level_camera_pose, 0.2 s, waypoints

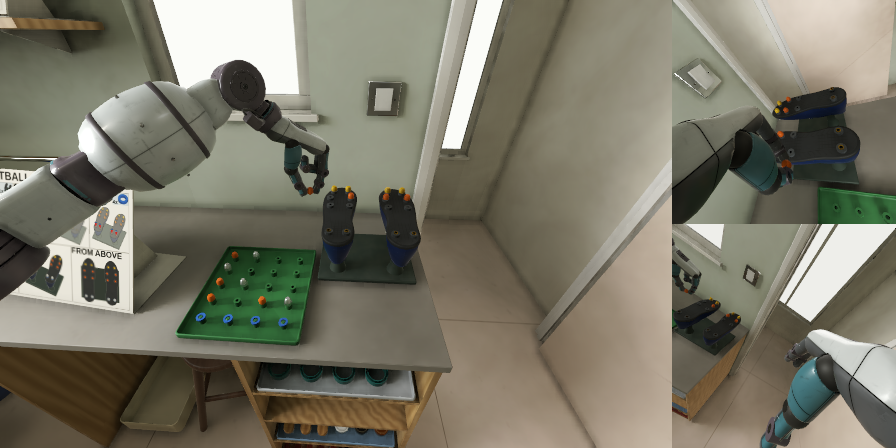R 449 45 202, 0 100 0, 5 0 100, 119, tips 21 -14 152, 30 130 154, 6 130 155. L -63 298 561, 1 100 -1, -90 1 -43, 1, tips 21 -42 153, 24 -72 155, 9 -55 79. Base. Head 3 36. Camera 515, 0 59 81, 100 0 0
R612511301500600500505500600119t500500500i500500500m500500500 L484575390501600499410501457001t500500500i500500500m500500500 B500500500 E500500

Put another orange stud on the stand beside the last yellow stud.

R612511300500600500505500600119 L495579405501600500410501457000t503484495i503516495 E501500
